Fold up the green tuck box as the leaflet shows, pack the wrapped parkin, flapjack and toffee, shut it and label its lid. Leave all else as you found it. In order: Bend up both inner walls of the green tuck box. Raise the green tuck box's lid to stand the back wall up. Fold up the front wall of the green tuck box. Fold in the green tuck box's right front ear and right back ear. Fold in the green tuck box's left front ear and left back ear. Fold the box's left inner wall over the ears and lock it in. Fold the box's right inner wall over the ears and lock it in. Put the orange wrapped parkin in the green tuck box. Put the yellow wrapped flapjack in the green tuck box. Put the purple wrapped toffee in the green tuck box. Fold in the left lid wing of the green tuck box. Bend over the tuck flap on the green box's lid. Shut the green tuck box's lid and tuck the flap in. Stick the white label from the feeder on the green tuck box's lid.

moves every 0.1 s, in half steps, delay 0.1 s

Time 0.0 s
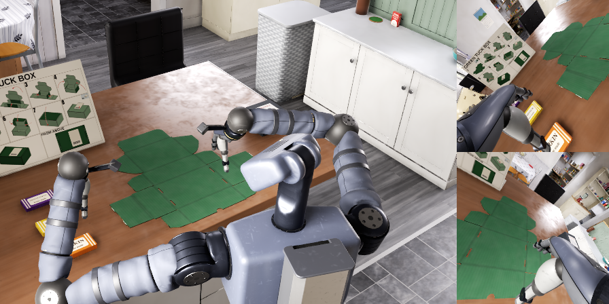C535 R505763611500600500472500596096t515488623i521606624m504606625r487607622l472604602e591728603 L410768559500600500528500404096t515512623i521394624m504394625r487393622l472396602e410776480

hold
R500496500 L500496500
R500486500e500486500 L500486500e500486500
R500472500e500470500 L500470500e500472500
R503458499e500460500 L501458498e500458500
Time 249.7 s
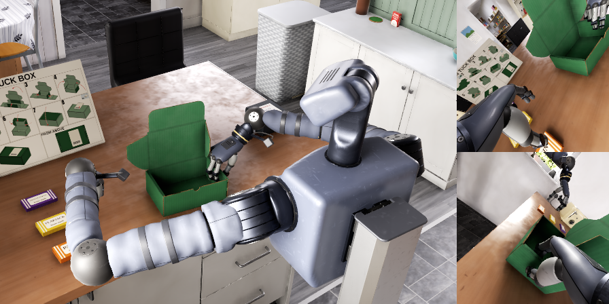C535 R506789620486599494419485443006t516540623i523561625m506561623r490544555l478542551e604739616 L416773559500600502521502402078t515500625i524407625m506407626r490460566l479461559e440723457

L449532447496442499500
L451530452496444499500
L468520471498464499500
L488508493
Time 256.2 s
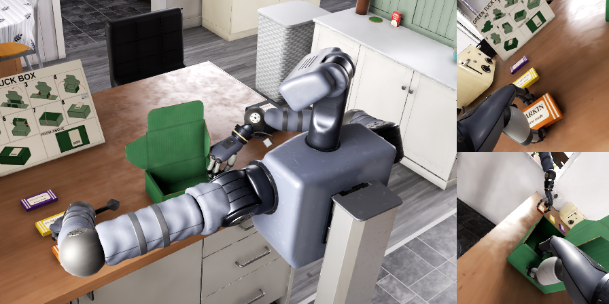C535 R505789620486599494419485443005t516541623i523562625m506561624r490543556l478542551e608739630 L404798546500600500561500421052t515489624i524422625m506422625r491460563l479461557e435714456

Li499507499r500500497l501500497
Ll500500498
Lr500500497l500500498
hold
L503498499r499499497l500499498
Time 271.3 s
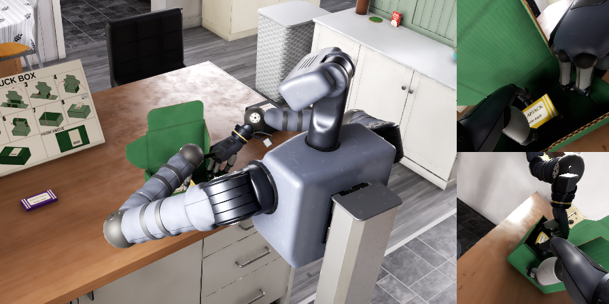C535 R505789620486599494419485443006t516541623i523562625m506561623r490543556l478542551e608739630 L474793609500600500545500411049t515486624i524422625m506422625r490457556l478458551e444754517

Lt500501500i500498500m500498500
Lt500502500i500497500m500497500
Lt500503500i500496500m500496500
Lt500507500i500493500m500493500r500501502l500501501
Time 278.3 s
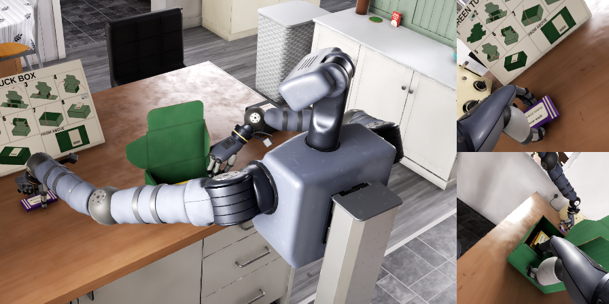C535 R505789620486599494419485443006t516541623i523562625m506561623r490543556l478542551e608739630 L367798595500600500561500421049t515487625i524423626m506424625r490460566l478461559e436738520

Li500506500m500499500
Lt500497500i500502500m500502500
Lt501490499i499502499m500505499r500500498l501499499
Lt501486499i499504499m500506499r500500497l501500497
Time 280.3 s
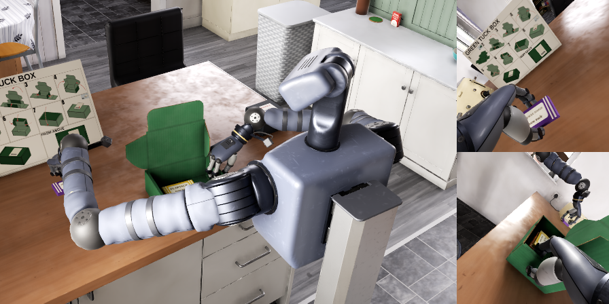C535 R505789620486599494419485443006t516541623i523562625m506561623r490543556l478542551e608739630 L400777592500600500555500416046t515486625i524425625m506425625r490457556l478459551e431735493

L609478488500508500500
L609478488500508500500e497490478
L608478490499510497500
L607478492499510497500
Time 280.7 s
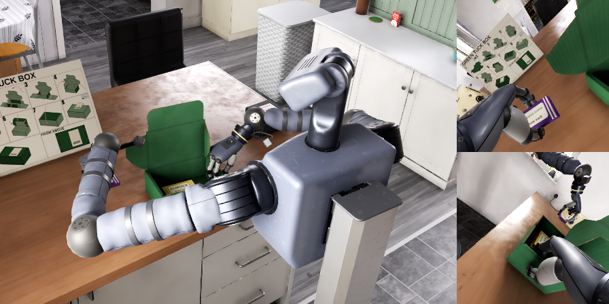C535 R505789620486599494419485443006t516541623i523562625m506561623r490543556l478542551e608740630 L423773589499600500549500413046t515486625i524425625m506425625r490457556l478459551e430733488

L608484501499508497500
L606488513500506500500
L602492531
Rt501510497m500497499 L599498543
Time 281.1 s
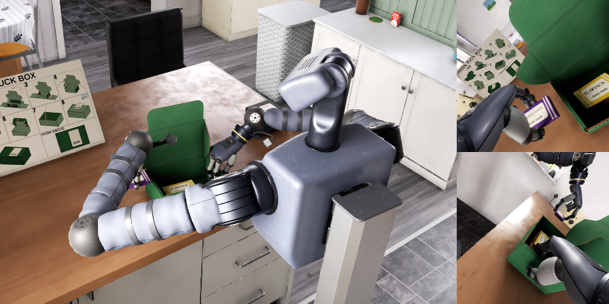C535 R505789620486599494419485443006t516541623i523562625m506561623r490543556l478542551e608740630 L445770592499600500546501411046t515486625i524425625m506425625r490457556l478459551e431737494

L602502548
L599502549e525526590
L587510547
L572522541
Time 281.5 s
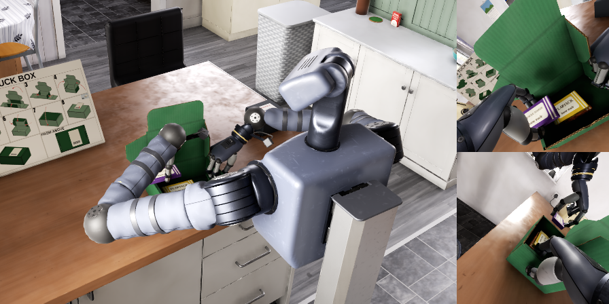C535 R505789620486599494419485443005t516541624i523562625m506561624r490543556l478542551e608739630 L466771602499600500546500411046t515486625i524425625m506425625r490457556l478459551e437743513

L551540536
L532552529501500498500
L517554519
L507552511
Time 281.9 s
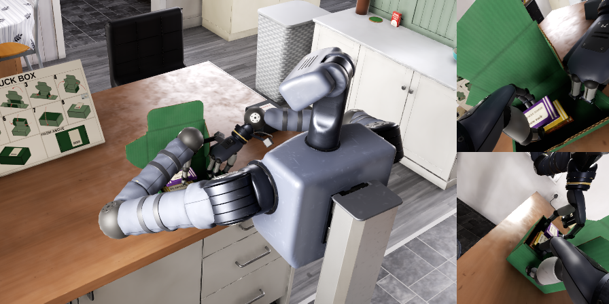C535 R505789620486599494419485443005t516541624i523562625m506561624r490543556l478542551e608739630 L474781608500600500546500411046t515486625i524425625m506425625r490457556l478459551e442750519

L502542507
L499534502
L500520500
hold
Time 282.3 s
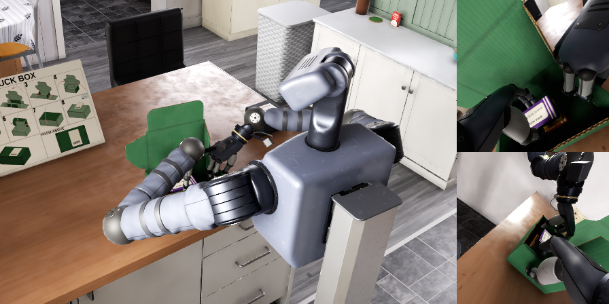C535 R505789620486599494419485443005t516541624i523562625m506561624r490543556l478542551e608739630 L475788609500600500546500411046t515486625i524425625m506425625r490457556l478459551e444753518

hold
hold
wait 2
L498498499
hold
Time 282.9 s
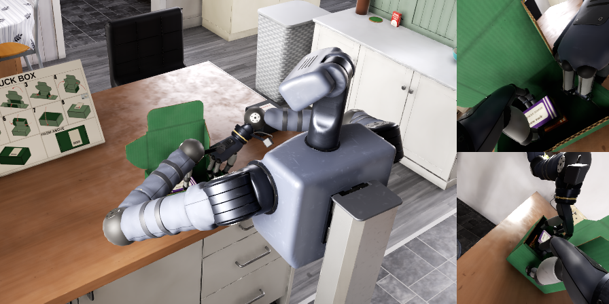C535 R505789620486599494419485443005t516541624i523562625m506561624r490543556l478542551e608739630 L475789609500600500546500411046t515486625i524425625m506425625r490457556l478459551e444753518

hold
hold
Lt501493499i499503499m500503499
Lt499500500i500501500m500501500
Lt500502500i500498500m500498500
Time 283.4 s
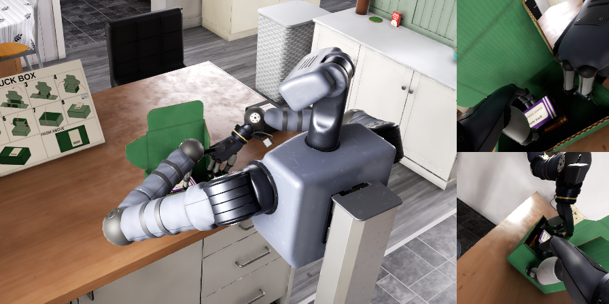C535 R505789620486599494419485443005t516541624i523562625m506561624r490543556l478542551e608739630 L474788609500600500546500411047t515487624i524425625m506425625r490457556l478459551e444753518

Lt500503500i500497500m500497500
Lt500503500i500496500m500496500
Lt500507500i500491500m500491500r500501502l500501502
Lt500504500i500491500m500491500r501503503l501503503
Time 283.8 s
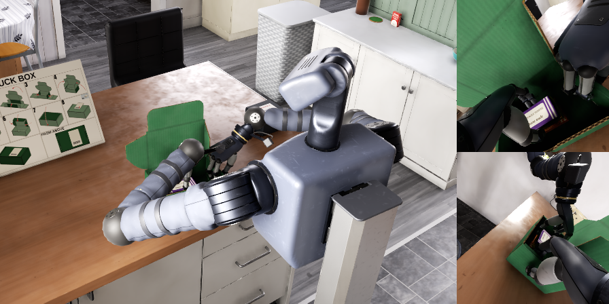C535 R505789620486599494419485443005t516541624i523562625m506561624r490543556l478542551e608739630 L474788609500600500546500411056t515491625i524420625m506420625r490457556l478459551e444753518

Lm500494500r500501505l501501505
Lr500501503
Lr499499505l500500502
Lr500501505l500500502
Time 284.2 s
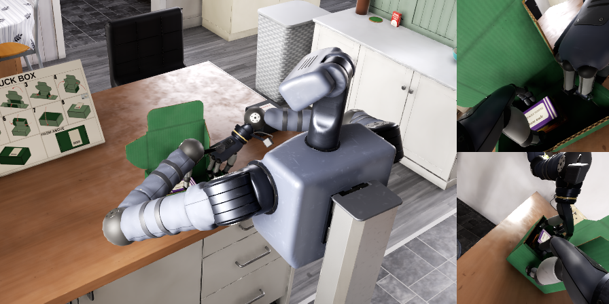C535 R505789620486599494419485443005t516541624i523562625m506561624r490543556l478542551e608739630 L474788609500600500546500411064t515493625i524414625m506414625r490459561l479461556e444753518

hold
Lr500501503l501500502
Rt500511496i500494498
Ll500500502
R500500500 L499476496
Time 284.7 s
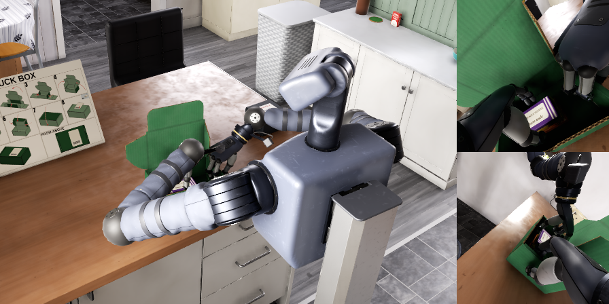C535 R505789620486599494419485443005t516541624i524562625m506561624r490543556l478542551e608739630 L474788609500600500546500411065t515493625i524414625m506414625r490460566l479461559e444753518

R501494498 L498434489l500500501e483470506
R501490498 L489412477500502500500e473458499
R500488500t500506498i499496499m500499500 L477420464502506501500
R500490500 L457442448504510501500
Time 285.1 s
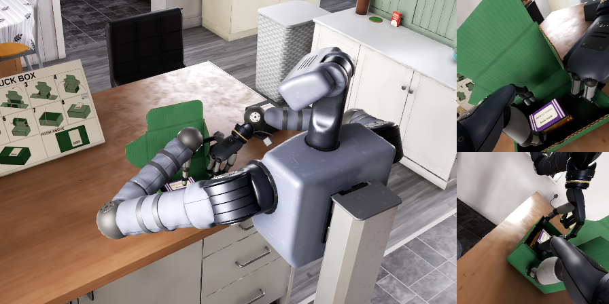C535 R505788620486599494419485443006t516541624i524562625m506561624r490543556l478542551e608739631 L472773604500600501544501410065t515493625i524414625m506414625r490460566l478461560e439746516

L437464434506514502500
Rt500507498 L425478426508516503500
L427484426509514499500
R504498501 L440486438510510491500
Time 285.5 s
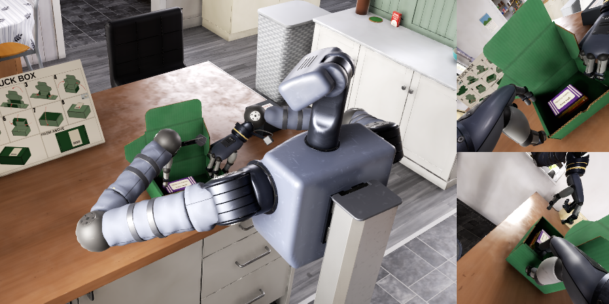C535 R505788620486599494419485443006t516541624i524563625m506561624r490543556l478542551e608739631 L457767590499600507534506406065t515493625i524414625m506414625r490460566l478461560e432737492

R510498508500498500500 L459486455513504477500
R514500514 L481484472517496464500
R515500516498498499500 L497482484519490454500
R517500517498496499500 L505484491519486447500
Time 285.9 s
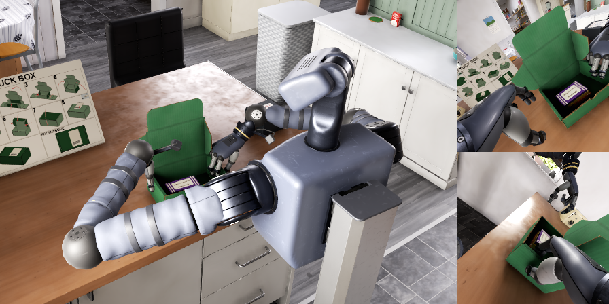C535 R508788623486599493420485442006t516541624i524563625m506561624r490543556l478542551e609739631 L453763583523596519538509408065t515493625i524414625m506414625r490460566l478461560e432729473

R519498518 L507484492520486446500e507466451
R520498516500496500500 L509486493520486446500e508466456
R520500516 L512486491520486446500
R517500517500498500500 L514488492521486444500
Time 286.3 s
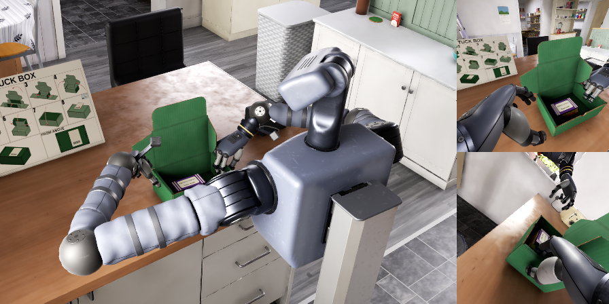C535 R512788626487599493422485440006t516541624i524563625m506562624r490543556l478542551e612738630 L456759582555575536550505414065t515493625i524414625m506414625r490460566l478461560e433722463

R517498517500498500500 L514488492521486444500
R517498517498496499500i500495499m500497499 L513488494520488446500
R517500517 L510488495519488449500e511512481
R516500514500498500500 L512490496518488451500e518538481
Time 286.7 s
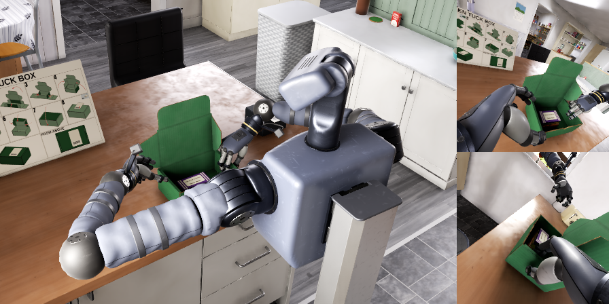C535 R515788630487599492423485438006t516541624i524562625m506561624r490543556l478542551e614738630 L459755581574543551558496419065t515493625i524414625m506414625r490460566l478461560e435721458

R516500514500498500500 L515492495518488451500e525558477
R514500514500496500500 L515490495517488453500e539584474
R513500511 L511492493514490461500e544586478
R510504508 L508494495511492470500e538566482
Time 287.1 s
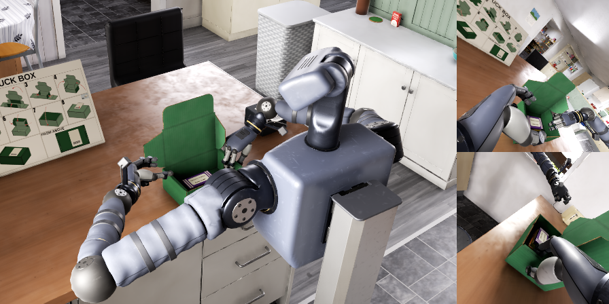C535 R518788633486599493424485437006t516541624i524562625m506561624r490543556l478542551e615738630 L462753581578510561562485423065t515493625i524414625m506414625r490460566l478461560e443736453

R506508506t501508497 L505496498506496483500e522538491
R503512503 L504498499503498492500
hold
Rt501509497m499496498
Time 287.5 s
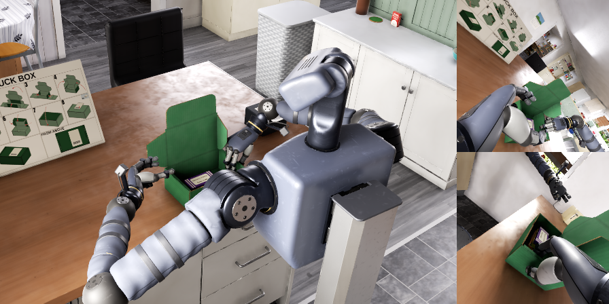C535 R519789634486599493424485437006t516541624i524562625m506561624r490543556l478542551e616739630 L463752580577502563563483424065t515493625i524414625m506414625r490460566l478461560e446741452

R500506500499498497500t502510497i499495499m499495498
Rt502512496i499494498
R500506500499500497500m500495498
Ri499493498
L499500502
R499506502 L496500505 B499500500
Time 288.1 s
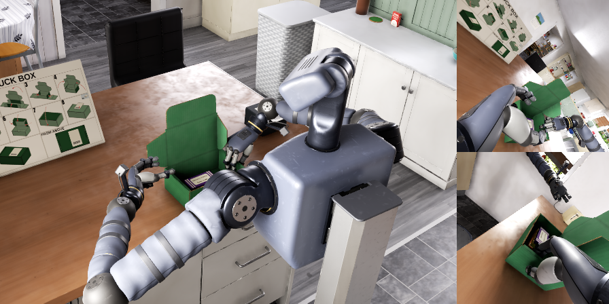C535 R519789634486599493425485436005t516541624i524562625m506561624r490543556l478542551e615739630 L463752580577502563563483424065t515493625i524414625m506414625r490460566l478461560e446741452

R496506505 L495500509 B497500500
R494506511 L494500511 B494500500
R491506514 L491500514 B492500500
R489506517 L489500517 B490500500
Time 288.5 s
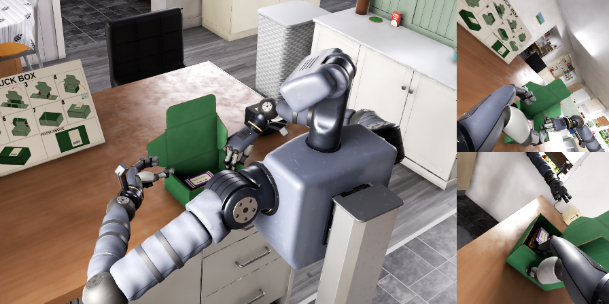C535 R519789634486599493425485436005t516541624i524562626m506561624r490543556l478542551e615739628 L462752580577502563563483424065t515493625i524414625m506414625r490460566l478461560e446741452

R486506520 L486500520 B488500500
R485506524e473494505 L485500522 B486500500
R484506526 L485500524 B486500500
R484506526 L484500526 B485500500
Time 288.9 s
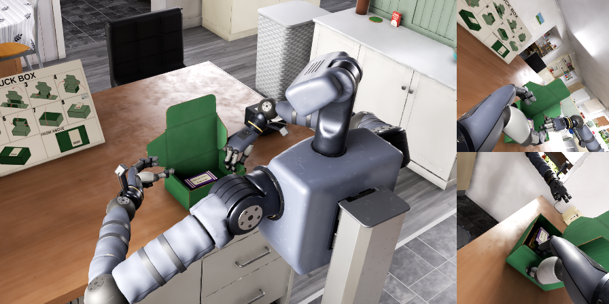C535 R519789634486599493425485436005t516541624i524562626m506561624r490543556l478542551e613738624 L463752580578502563562483424065t515493625i524414625m506414625r490460566l478461560e447743452

R483506528 L483502528 B484500500
R483506528 L483502528 B484500500
R484506526 L484500526 B485500500
R485506524 L482500525 B486500500
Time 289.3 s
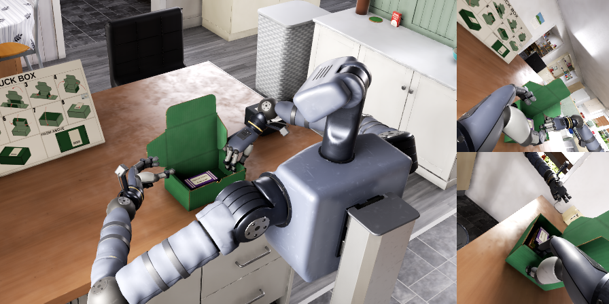C535 R519789634486599493425485436005t516541624i524562626m506561624r490543556l478542551e610738619 L463752580578502563562483424065t515493625i524414625m506414625r490460566l478461560e449744452

R485506522 L485500524 B487500500
R488506521 L488500521 B488500500
R489506517 L489502517 B490500500
R493506514 L491500514 B492500500
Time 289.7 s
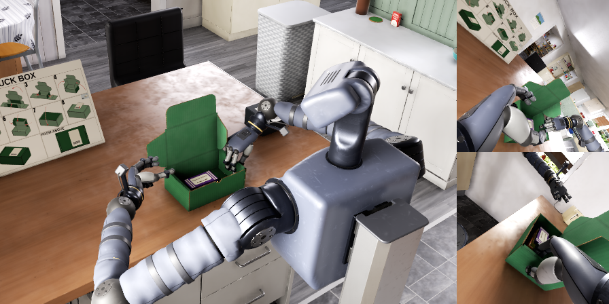C535 R519789634486599493425485436005t516541624i524562626m506561624r490543556l478542551e607737615 L463752580578502563562483424065t515493625i524414625m506414625r490460566l478461560e450746452

R495506509 L494500511 B494500500
R496506505 L495500507
R499506502 B499500500
hold
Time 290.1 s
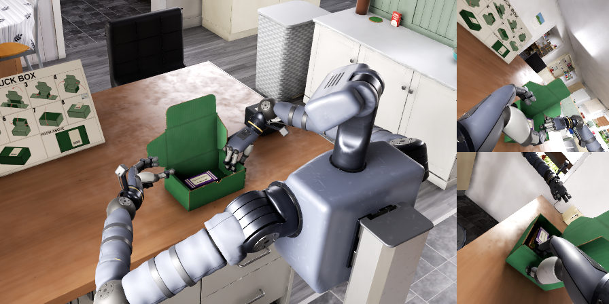C535 R519789634486599493424485436005t516541624i524561626m506561624r490543556l478542551e606737613 L463752580577502563563483424065t515493625i524414625m506414625r490460566l478461560e451746452

L499502502
hold
hold
R500500500500500500500
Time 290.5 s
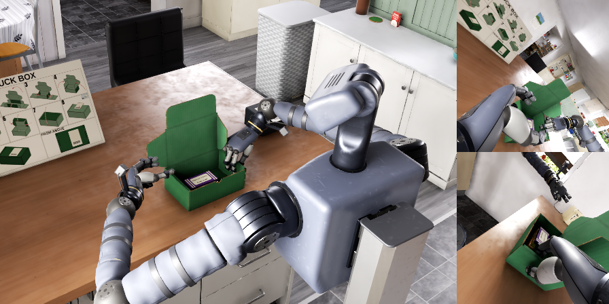C535 R519789634486599493425485436005t516541624i524562626m506561624r490543556l478542551e606737613 L462752580577502563563483424065t515493625i524414625m506414625r490460566l478461560e451746452

Le506510500
Rt502509497i499494498m500496498 Le515526501
Rt502508497i499495498 Le522538504
R500500500 Le528544506
